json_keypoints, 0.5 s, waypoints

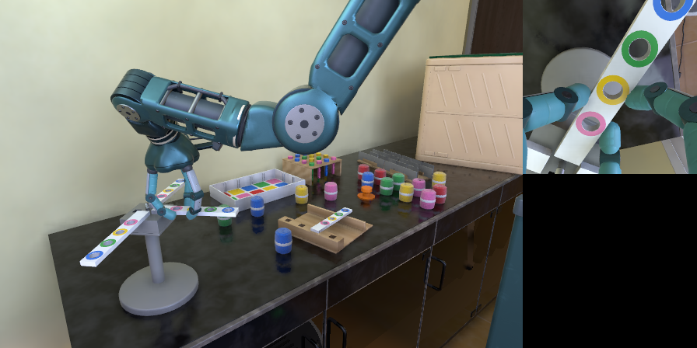R 429 242 200, -4 -6 -100, -72 69 -1, 31, tips 0 -27 152, 20 11 151, -19 11 151. Base. Camera -167 448 475, 79 -52 -32, -56 -83 -4
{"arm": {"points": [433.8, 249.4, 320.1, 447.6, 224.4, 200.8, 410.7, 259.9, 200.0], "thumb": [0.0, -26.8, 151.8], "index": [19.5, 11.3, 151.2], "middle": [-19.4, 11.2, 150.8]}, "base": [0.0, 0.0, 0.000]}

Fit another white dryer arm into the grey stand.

{"arm": {"points": [433.9, 249.4, 320.3, 449.1, 222.7, 201.0, 409.0, 261.4, 200.2], "thumb": [0.0, -29.2, 152.2], "index": [22.1, 12.6, 151.5], "middle": [-21.7, 12.4, 151.0]}, "base": [-0.1, 0.0, 0.000]}
